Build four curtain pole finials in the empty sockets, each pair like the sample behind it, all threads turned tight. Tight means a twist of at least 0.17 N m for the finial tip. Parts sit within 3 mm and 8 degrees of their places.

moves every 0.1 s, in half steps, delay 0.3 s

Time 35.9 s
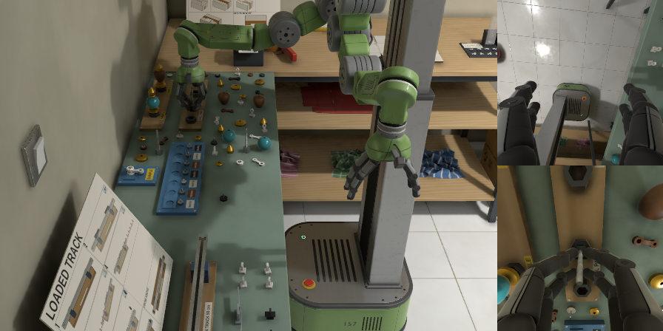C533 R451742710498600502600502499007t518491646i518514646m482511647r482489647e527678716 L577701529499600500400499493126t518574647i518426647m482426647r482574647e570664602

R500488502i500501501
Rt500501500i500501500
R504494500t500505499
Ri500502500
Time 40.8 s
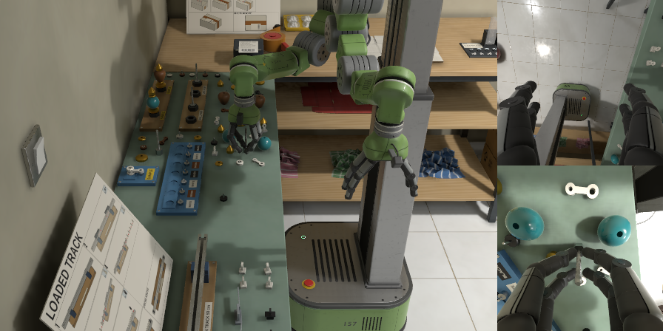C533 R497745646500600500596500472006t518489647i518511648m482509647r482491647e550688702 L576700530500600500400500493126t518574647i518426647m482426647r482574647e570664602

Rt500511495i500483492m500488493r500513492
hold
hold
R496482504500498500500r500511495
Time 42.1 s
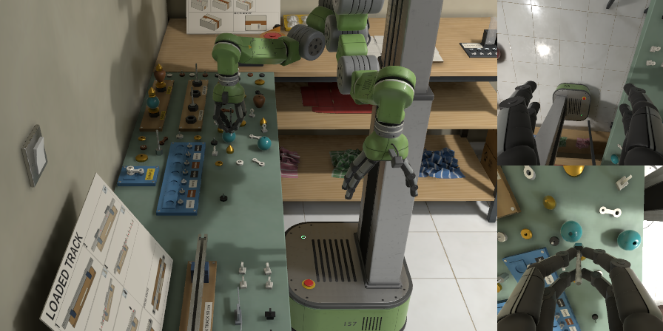C533 R481731658501600499598499481005t518489647i518510648m482506646r482495646e542682703 L576700530500600500400500493126t518574647i518426647m482426647r482574647e570664602

R417504567500486502500
R424502563500486502500
R440502550500488502500
R460500534502492502500
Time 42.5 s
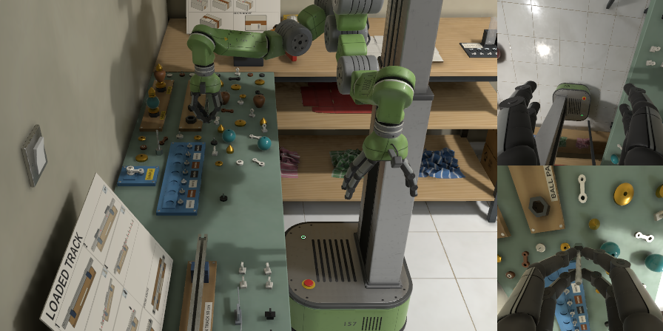C533 R463731673501600500600499492005t518489647i518510648m482506646r482495646e531678705 L576700530500600500400500493126t518574647i518426647m482426647r482574647e570664602

R482500518
hold
hold
hold
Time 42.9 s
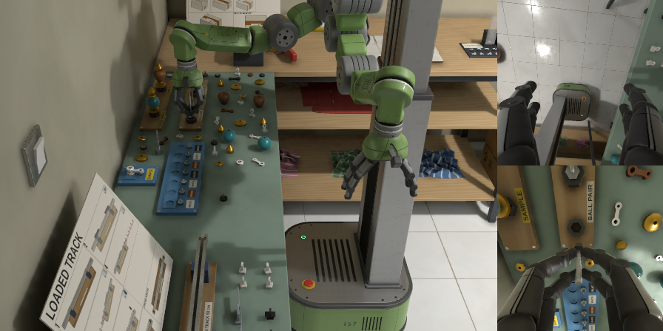C533 R451732682501600500600499499005t518489647i518510648m482506646r482495646e524676706 L576700530500600500400500493126t518574647i518426647m482426647r482574647e570664602

hold
hold
R502504514
R504510528500502500500
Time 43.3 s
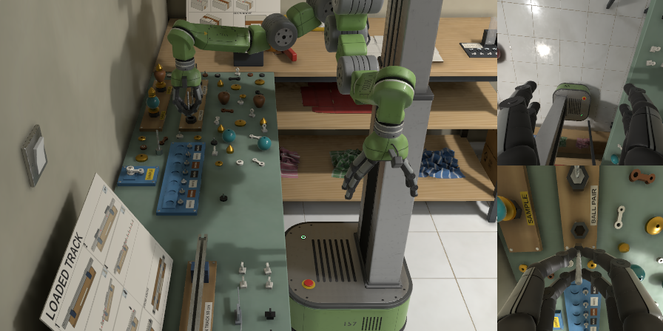C533 R451732682500600500600500499005t518489647i518510648m482506646r482495646e524676706 L576701530500600500400500493126t518574647i518426647m482426647r482574647e570664602

R506518534
R506522532500502500500
R504522520500502500500
R502520508
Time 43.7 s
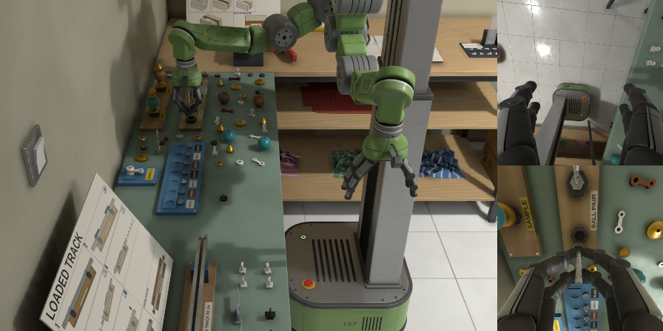C533 R452734686500600500600500498005t518489647i518510648m482506646r482495646e526677708 L576701530500600500400500493126t518574647i518426647m482426647r482574647e570664602

R500516502
R502514500
R502508502
hold
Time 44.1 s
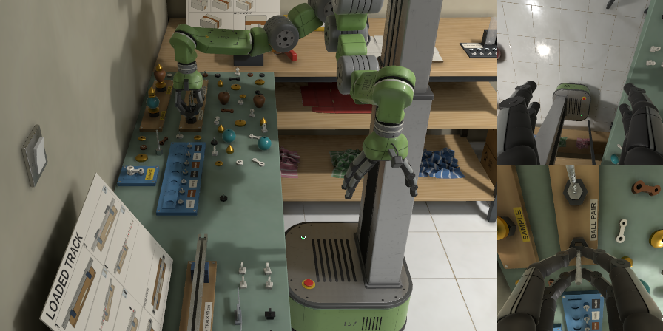C533 R452739689500600500600500497005t518489647i518510648m482506646r482495646e526679709 L576700530500600500400500493126t518574647i518426647m482426647r482574647e570664602

hold
Ri500483492
Rt500508497i500487494m500493496r500507496
R502504502498500500500t500503499i500495497m500500499r500500499
R502510500t499500500i500500499m500504501r500495501
R502516500t500499500i500500499m500505501r500495501
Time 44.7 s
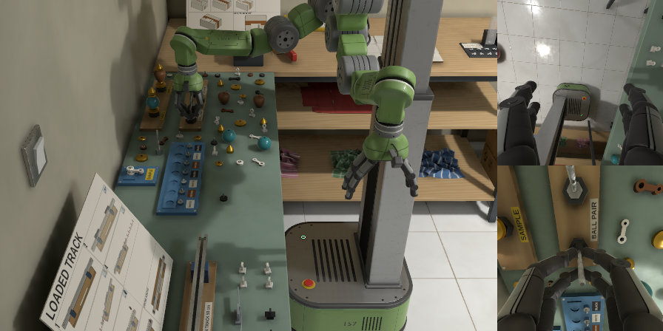C533 R452739689500600501600500497005t519489647i518511648m482506646r482495646e526679709 L576701530500600500400500493126t518574647i518426647m482426647r482574647e570664602

R502520500
R504524502
R504526502
R504528502
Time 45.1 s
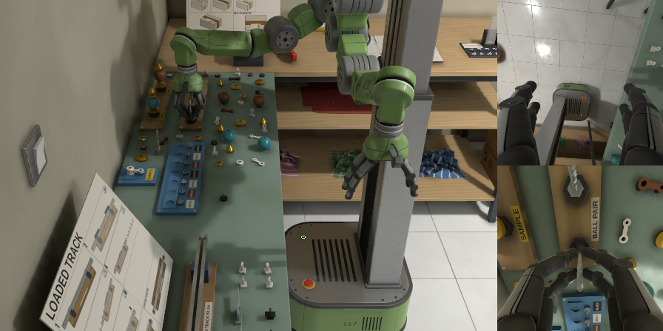C533 R452740689500600500600500497006t518490646i518512647m482510646r482490646e526679709 L576701530500600500400500493126t518574647i518426647m482426647r482574647e570664602

R504528500t500498501i500498500
R504530500
R506536500t500500501i500496500m500496499r500504499
R506542500t500504499i500492498m500491497r500509497
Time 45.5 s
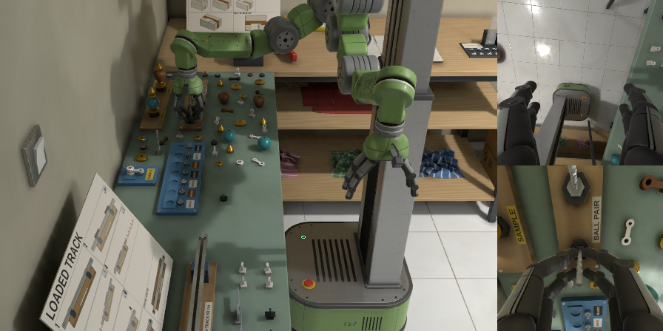C533 R451742689499600501600501497007t519490645i518513646m482511646r482489647e526680709 L576700530500600500400500493126t518574647i518426647m482426647r482574647e570664602

Rt500507497i500487495m500487494r500513494
R506536500i500486496m500490495
R506514500t500503499i500490498m500496497r500505497
R506490500t500498501i500496500m500503500r500496500
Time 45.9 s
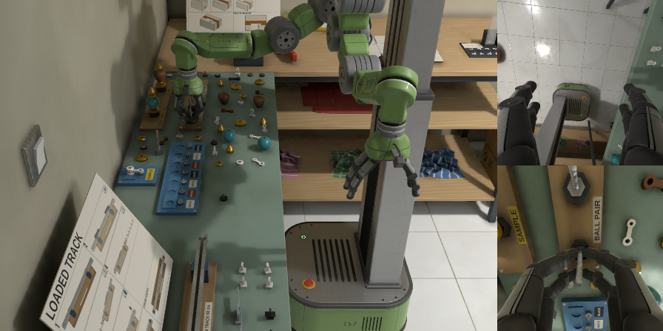C533 R451743689498600501600502497007t519491645i518514645m482507645r482494645e525680708 L577700530499600500400499493126t518574647i518426647m482426647r482574647e570664602

R504486500t500496502i500502502m500508502r500491502
Rt500496501i500504501m500508502r500491502
R506494502m500506502
hold
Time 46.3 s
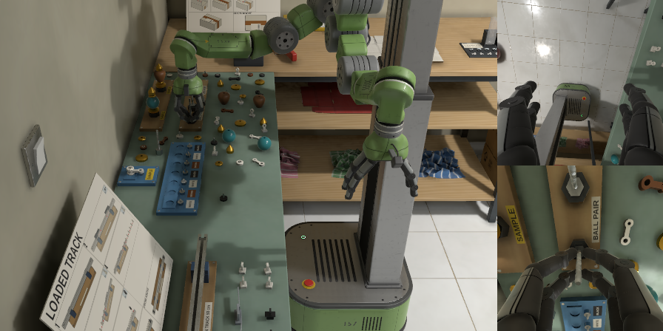C533 R451741688500600501600500498006t519489646i518511645m482509645r482492645e526680709 L576701530500600500400500493126t518574647i518426647m482426647r482574647e570664602

R504494502t500497500i500503500m500503500r500497500
R500482502i500502500m500503500
R500464502r500498500
R500438502
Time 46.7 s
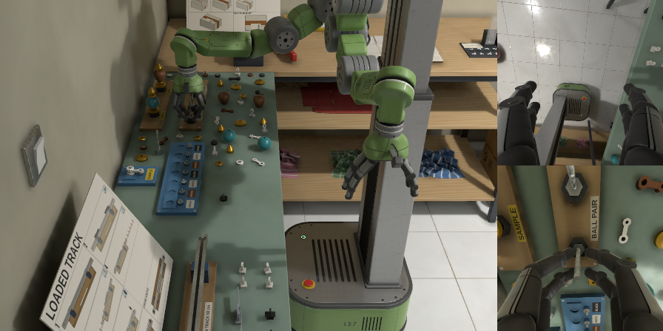C533 R452740688500600500600500497015t519485646i518516646m482515646r482485646e526679709 L576700530500600500400500493126t518574647i518426647m482426647r482574647e570664602

R500420500500504500500
R498426494500514500500
R492446484500524500500
R484472474500540498500
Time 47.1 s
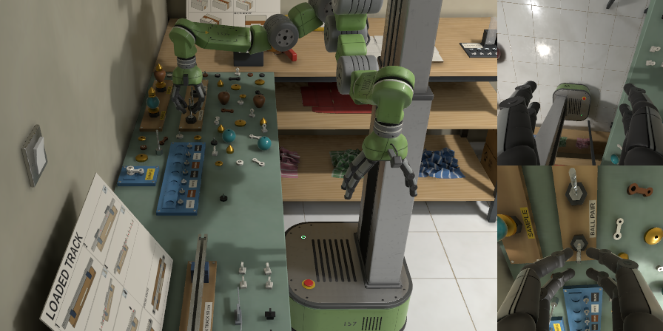C533 R452729688500600500600500496018t519483647i518517646m482517646r482483646e526676709 L576700530500600500400500493126t518574647i518426647m482426647r482574647e570664602

R478490466500554498500
R476504464500560500500
R476508464500558502500
R484510472500548500500
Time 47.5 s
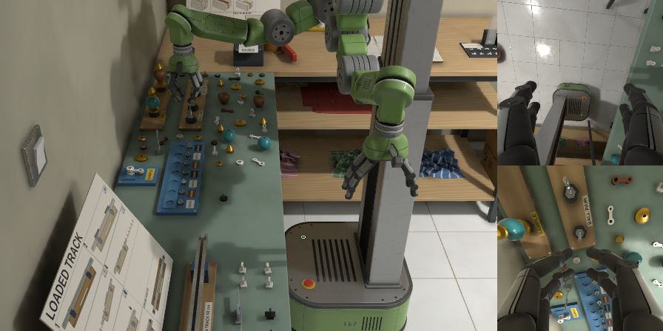C533 R449722683501600500595499470018t519483647i518517646m482517646r482483646e521672706 L576700530500600500400500493126t518574647i518426647m482426647r482574647e570664602

R490508482500534500500
R496504494498516502500
R500500498498504502500
hold
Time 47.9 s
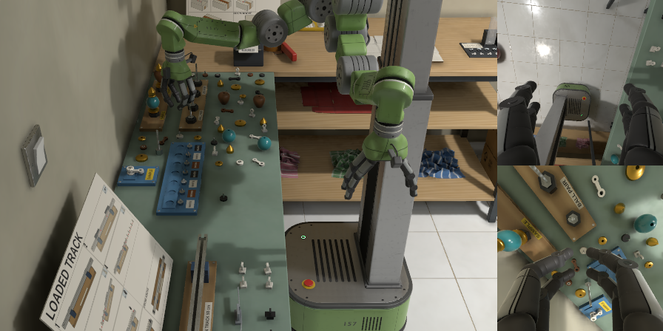C533 R444724677501600501579500439018t519483647i518517646m482517646r482483646e516671702 L576701530500600500400500493126t518574647i518426647m482426647r482574647e570664602

R502498502500500500500
B500501500
B504509500
B512522500
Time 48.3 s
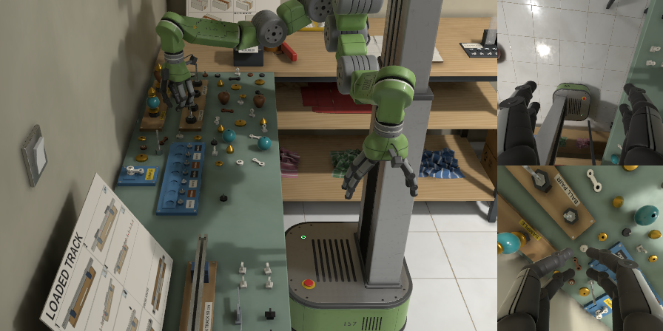C533 R444724676500600500578500437018t519483647i518517646m482517646r482483646e516672702 L576700530500600500400500493126t518574647i518426647m482426647r482574647e570664602

B519534500
B522539500
B521537500
B515527501
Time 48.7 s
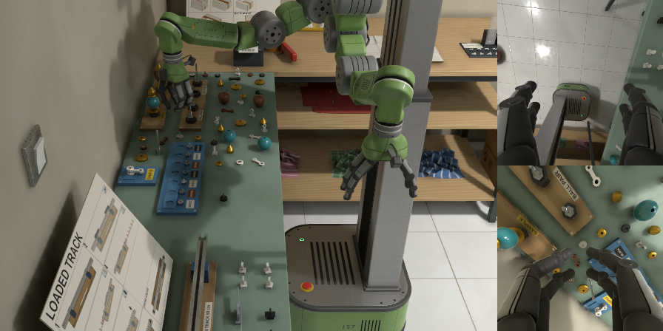C533 R441723670500600499578499437018t519483647i518517646m482517646r482483646e512672694 L573699524499600499400499493126t518574647i518426647m482426647r482574647e566664594

hold
hold
hold
hold
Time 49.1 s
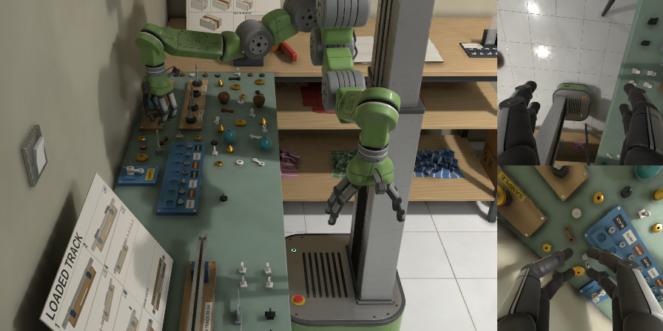C533 R432725655501600501578500437018t519483647i518517646m482517646r482483646e506672683 L564702508501600501400501493126t518574647i518426647m482426647r482574647e560663583

hold
hold
hold
hold
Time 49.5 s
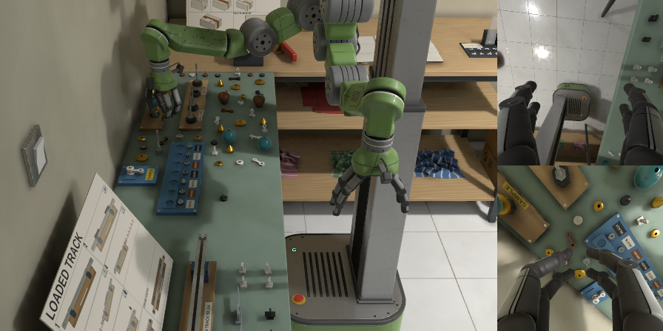C533 R435724659500600499578499437018t519483647i518517646m482517646r482483646e506672684 L567700513500600500400499493126t518574647i518426647m482426647r482574647e561664583

hold
hold
R502498504500502500500
R496498492500510500500
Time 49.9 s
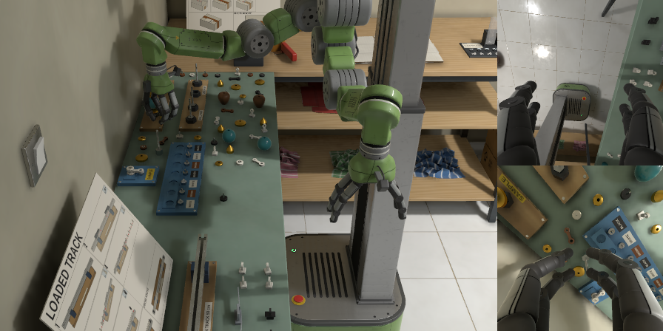C533 R434724657500600500578500437018t519483647i518517646m482517646r482483646e506672683 L566701510500600500400500493126t518574647i518426647m482426647r482574647e560664583

R490498482500524500500
R484500474500540500500
R478498470500554500500
R476498468500562500500
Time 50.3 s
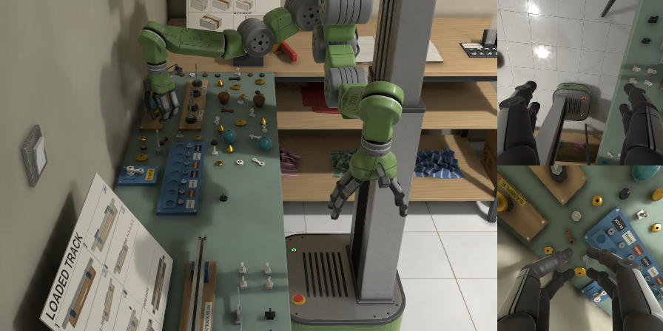C533 R433724656501600500573500431018t519483647i518517646m482517646r482483646e505671682 L566700511500600500400500493126t518574647i518426647m482426647r482574647e560664583

R476496468500560502500
R482498474500548502500
R488498480498534502500
R496498492498518500500
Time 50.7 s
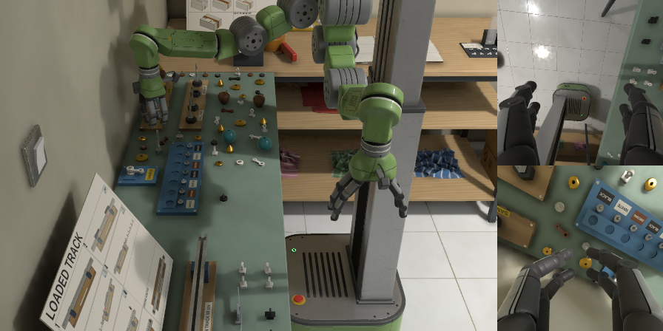C533 R428724649501600500539500408018t519483647i518517646m482517646r482483646e499667678 L566700511500600500400500493126t518574647i518426647m482426647r482574647e560664583

hold
hold
R502498502500500502500
hold
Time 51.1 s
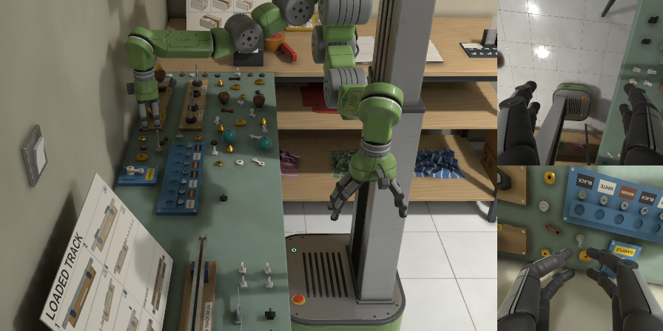C533 R426724646501600500524500403018t519483647i518517646m482517646r482483646e497665676 L566701511500600500400500493126t518574647i518426647m482426647r482574647e560664583

hold
hold
hold
hold
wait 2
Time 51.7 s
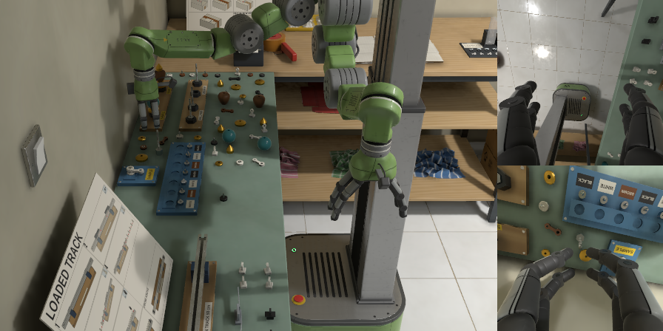C533 R426724646500600500524500403018t519483647i518517646m482517646r482483646e497665676 L566700511500600500400500493126t518574647i518426647m482426647r482574647e560664583

R504502502500494500500
R504510500500486500500
R506518498500476500500
R506526496500470500500
R506536496500468500500
R504544498498472500500
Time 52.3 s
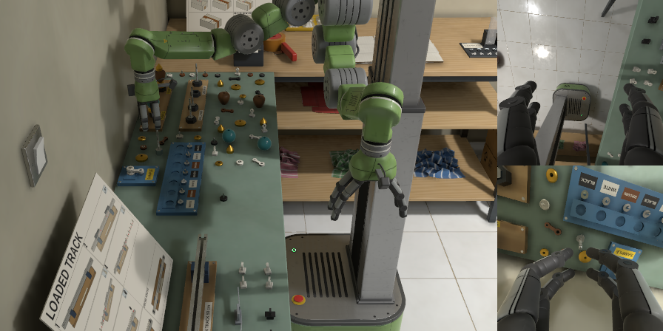C533 R426726646500600500533500406018t519483647i518517646m482517646r482483646e498666676 L566701511500600500400500493126t518574647i518426647m482426647r482574647e560664583

R504556500500480500500
R502564500500490502500
R504556500
R502538502
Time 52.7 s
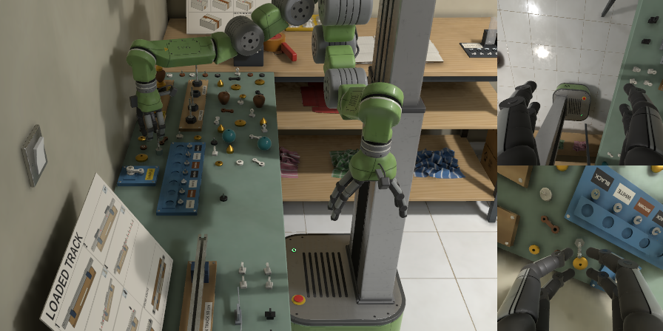C533 R427736645501600500551500414018t519483647i518517646m482517646r482483646e497667675 L566700511500600500400500493126t518574647i518426647m482426647r482574647e560664583

R502516502
hold
hold
Rt500503500i500498500m500498500r500502500
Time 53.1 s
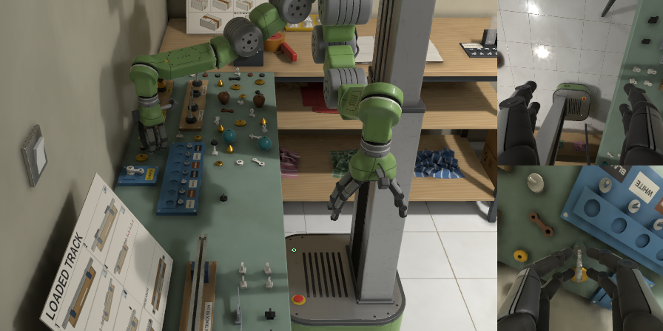C533 R427745645500600500552500415018t519483647i518517646m482517646r482483646e497667675 L566701511500600500400500493126t518574647i518426647m482426647r482574647e560664583

Rt500505500i500495500m500496500r500504500
R502500502m500496500
Rt500505500i500495500m500496500r500504500
Rt500505500i500495500m500496500r500504500
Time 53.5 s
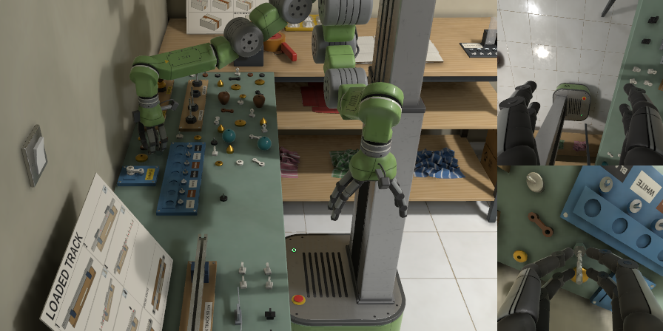C533 R427744645500600500552500415015t519485647i518516646m482516646r482485646e497668675 L566700511500600500400500493126t518574647i518426647m482426647r482574647e560664583

Rt500505500i500495500m500496500r500504500
Rt500502500i500498500m500495500r500504500
Rt500500499i500500499m500495500r500504500
Rm500495500r500504500
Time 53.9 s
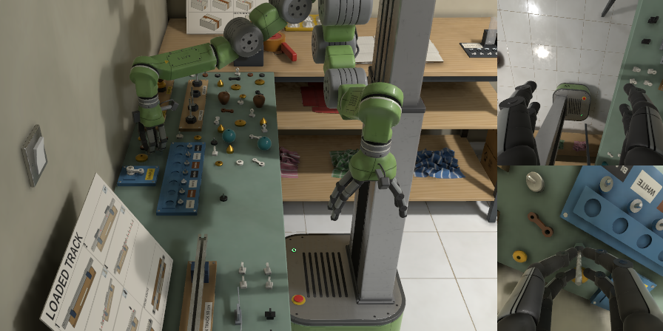C533 R427745645500600500552500415006t519490647i518512647m482511646r482489646e497667675 L566700511500600500400500493126t518574647i518426647m482426647r482574647e560664583

Rm500495500r500504500
Rt500504499i500494498m500497498r500503498
Rt500508498i500489496m500492496r500508496
Rt500511496i500484494m500488493r500512493
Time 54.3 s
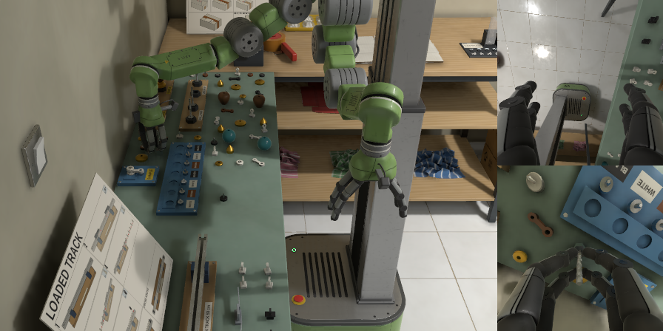C533 R427745645500600500552500415007t519489646i518512646m482507647r482493647e497668675 L566701511500600500400500493126t518574647i518426647m482426647r482574647e560664583

Rm500489494
Rr500511495
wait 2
R502480506
R504460514
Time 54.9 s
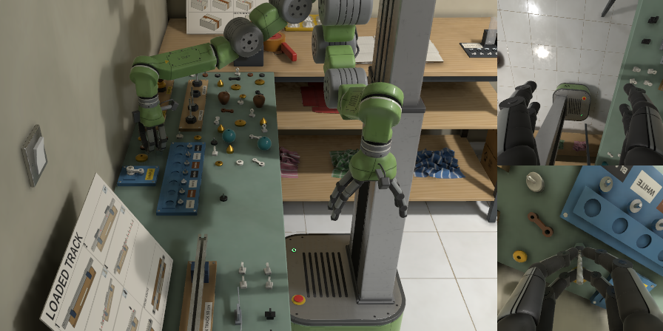C533 R427745645500600500552500415006t519490647i518512647m482505645r482494645e497667675 L566701511500600500400500493126t518574647i518426647m482426647r482574647e560664583

R508444540
R513442568
R517446592
R519452604
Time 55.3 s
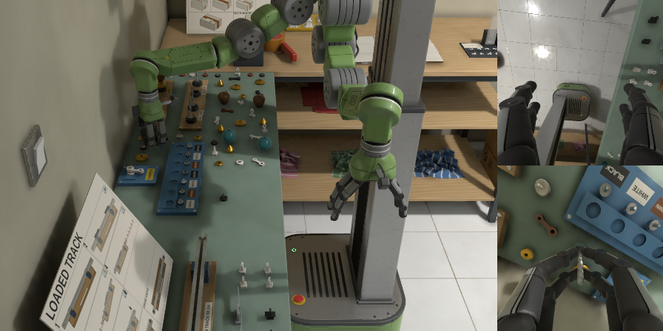C533 R428738648500600500552500415006t519490647i518512647m482505645r482494645e500670678 L566701511500600500400500493126t518574647i518426647m482426647r482574647e560664583

R519458610500502498500m500489495
R517460610
R517460610
R519460610r500511495
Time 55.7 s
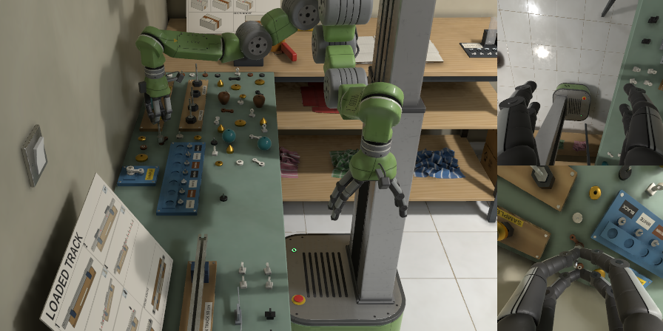C533 R431728668499600499551500414000t519495645i518505645m482505645r482495645e506675688 L566700511500600500400500493126t518574647i518426647m482426647r482574647e560664583

R521462612502502498500
R521468612
R519486614t500504499i500494498m500493497r500507497
R519510614t499500500i500499500m500498499r500502499
